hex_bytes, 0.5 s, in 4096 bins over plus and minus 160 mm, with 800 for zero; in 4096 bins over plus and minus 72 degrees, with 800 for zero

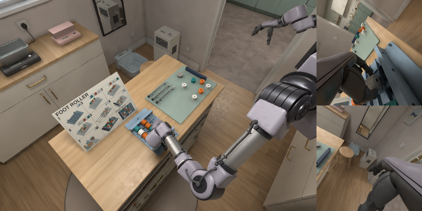R 658 637 986, 0 100 0, -50 0 86, 96, tips 15 -12 123, 26 105 124, 5 106 125, -16 106 122, -40 102 103. L -4 938 478, -30 92 27, -57 6 -82, 19, tips 15 -22 124, 22 -67 126, 5 -44 66, -12 -41 59, -27 -39 53. Base. Camera 1837, 0 81 58, 100 0 0

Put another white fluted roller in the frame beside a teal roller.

8008008008008008000008008008008008008008008008008008008008008008008348078317DD8E6803F54800800800800800800800800800800800800800800800800800800
